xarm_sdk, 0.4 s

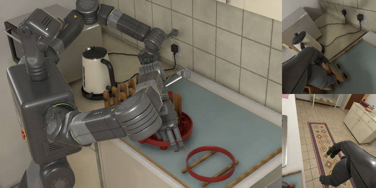R 329 -343 276, 26 -11 -96, -39 -92 0, 59, tips 15 10 125, 23 84 125, 6 83 126, -10 40 66, -22 39 59. L 517 243 199, 17 2 -98, 11 -99 0, 13, tips 15 -28 124, 15 -68 125, 7 -43 65, -10 -40 57, -21 -40 52. Base. Camera -188 -1380 1186, 31 79 -53, 91 -40 -7
right.set_servo_cartesian([329.0, -343.0, 275.9, -180.0, -16.3, -23.1])
right.set_gripper_position(518)
right.move_thumb(14.7, 9.9, 124.6)
right.move_index(23.3, 83.7, 125.5)
right.move_middle(6.0, 83.1, 125.8)
right.move_ring(-10.0, 40.2, 65.6)
right.move_little(-21.6, 39.0, 59.2)
left.set_servo_cartesian([516.7, 243.0, 198.9, 179.8, -10.0, 6.3])
left.set_gripper_position(113)
left.move_thumb(15.1, -27.7, 124.0)
left.move_index(15.4, -67.6, 125.0)
left.move_middle(6.8, -43.4, 65.1)
left.move_ring(-9.5, -40.5, 57.5)
left.move_little(-21.1, -40.1, 52.3)
base.move(0.0, 0.0, 0.0)

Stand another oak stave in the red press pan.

right.set_servo_cartesian([329.2, -343.0, 275.9, -180.0, -16.3, -23.1])
right.move_thumb(14.7, 10.2, 124.6)
right.move_middle(6.0, 82.8, 125.8)
right.move_ring(-10.1, 40.2, 65.6)
right.move_little(-21.1, 39.0, 58.9)
left.set_servo_cartesian([497.4, 212.0, 207.9, 180.0, -9.9, -11.3])
left.set_gripper_position(0)
left.move_thumb(16.1, -40.5, 120.5)
left.move_index(17.2, -55.0, 121.5)
left.move_middle(6.8, -44.8, 62.9)
left.move_ring(-10.3, -42.2, 56.3)
left.move_little(-20.9, -40.6, 51.8)
base.move(-0.1, -0.1, 0.0)
